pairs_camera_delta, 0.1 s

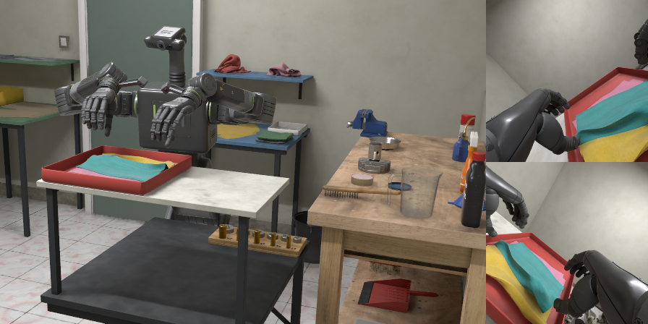R -402 -96 1699, -1 98 -20, -8 -20 -98, 59, tips 15 10 124, 21 84 125, 4 84 125, -13 84 122, -28 86 109. L -221 -62 1610, -26 95 -15, 32 24 92, 56, tips 15 -12 125, 21 -82 126, 4 -83 126, -12 -83 122, -28 -87 110. Base. Camera 767, 3 -97 -25

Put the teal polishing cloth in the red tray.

R: position x=+3 y=-13 z=+17 rotation rx=+0.1 ry=+0.0 rz=+0.0 grip=+8 thumb thumb_x=+0 thumb_y=-5 thumb_z=+0 index index_x=+0 index_y=+4 index_z=+0 middle middle_x=+0 middle_y=+4 middle_z=+0 ring ring_x=+0 ring_y=+4 ring_z=+0 little little_x=+1 little_y=+3 little_z=+0 | L: position x=+12 y=-15 z=+19 rotation rx=+0.1 ry=+0.0 rz=+0.0 grip=+10 thumb thumb_x=+0 thumb_y=+4 thumb_z=+0 index index_x=+0 index_y=-3 index_z=+0 middle middle_x=+0 middle_y=-3 middle_z=+0 ring ring_x=+0 ring_y=-3 ring_z=+0 little little_x=+1 little_y=-2 little_z=+0 | base forward=+0 left=+0 turn_left=+0.0
